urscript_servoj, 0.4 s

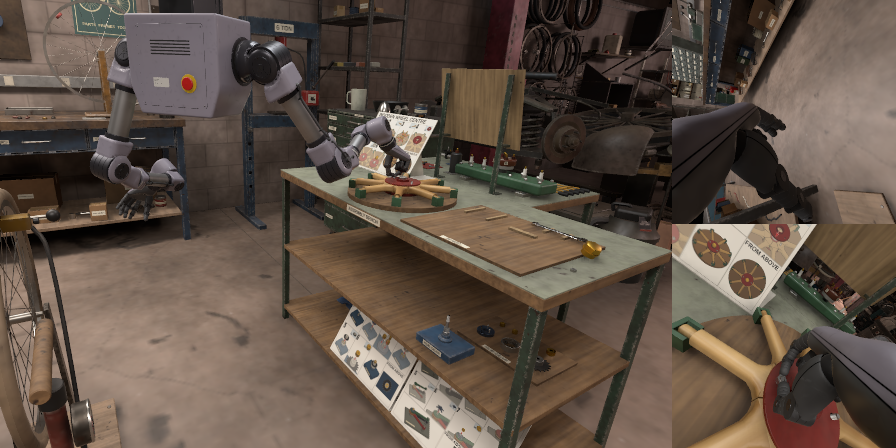R joints 15 28 92 4 -77 41, 537 -508 865, 2 -1 -100, 76 -65 2, 2, tips 15 34 108, 22 57 109, 5 45 63, -12 43 56, -28 40 51. L joints -20 12 95 -24 -95 69, 188 445 667, -52 1 -85, -22 -97 12, 96, tips 15 12 123, 26 -105 124, 5 -106 125, -16 -106 122, -40 -102 103. Torso joints 433. Base. Camera -1075 -794 1232, 90 29 -33, 32 -95 4
servoj([0.2618, 0.4885, 1.6059, 0.0668, -1.3524, 0.7097]) # right
rq_move(251) # right
set_thumb([0.015, 0.034, 0.108]) # right
set_index([0.022, 0.057, 0.109]) # right
set_middle([0.005, 0.045, 0.063]) # right
set_ring([-0.012, 0.043, 0.056]) # right
set_little([-0.028, 0.040, 0.051]) # right
servoj([-0.3463, 0.2092, 1.6528, -0.4256, -1.6585, 1.2093]) # left
rq_move(0) # left
set_thumb([0.015, 0.012, 0.123]) # left
set_index([0.026, -0.105, 0.124]) # left
set_middle([0.005, -0.106, 0.125]) # left
set_ring([-0.016, -0.106, 0.122]) # left
set_little([-0.040, -0.102, 0.103]) # left
set_torso([0.433])
set_base([0.000, 0.000, 0.0000])

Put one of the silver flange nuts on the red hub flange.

servoj([0.4902, 0.2836, 1.2962, -0.4031, -1.6735, 1.3340]) # right
rq_move(255) # right
set_thumb([0.017, 0.043, 0.104]) # right
set_index([0.021, 0.049, 0.105]) # right
servoj([-0.3465, 0.2094, 1.6541, -0.4243, -1.6595, 1.2090]) # left
